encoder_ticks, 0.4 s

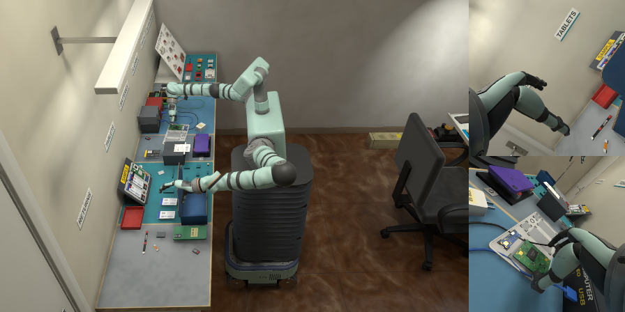R joints 51 56 -31 40 146 -111 -63, 522 -421 33, -2 12 -99, 11 99 12, 39, tips 13 4 96, 13 74 97, 6 36 58. L joints 64 132 -73 141 4 -23 111, 424 395 274, 56 6 -83, -82 17 -55, 81, tips 13 10 103, 18 -89 104, 3 -89 105. Torso joints 244. Base. Camera 186 1482 1450, -1 -75 -66, -100 1 0
2627,2687,1698,2508,3705,781,1334,39,13,4,96,13,74,97,6,36,58,2780,3547,1213,3647,2094,1784,3315,81,13,10,103,18,-89,104,3,-89,105,244,0,0,2048

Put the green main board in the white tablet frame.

2628,2689,1699,2510,3707,778,1337,38,13,4,96,13,74,97,6,36,62,2781,3547,1213,3647,2094,1784,3315,81,13,10,103,18,-89,104,3,-89,105,244,0,0,2048
